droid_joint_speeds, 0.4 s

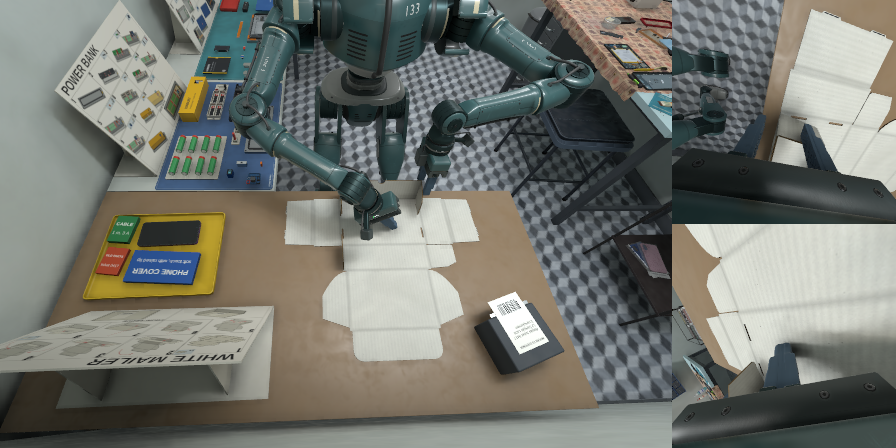R joints 71 22 -89 79 -82 51 -133, 499 36 16, -1 59 -81, 1 -81 -59, 0. L joints 84 42 -95 120 -106 82 -10, 396 130 69, 13 -1 -99, 99 1 13, 50. Torso joints 361. Base. Camera 919 -165 726, -51 5 -86, 4 100 4

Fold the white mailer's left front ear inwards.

[0.00, 0.00, 0.00, 0.00, 0.00, 0.00, 0.00, 1.00, 0.00, 0.00, 0.00, -0.01, 0.00, 0.00, 0.00, 0.55, 0.000, 0.000, 0.000, 0.000]
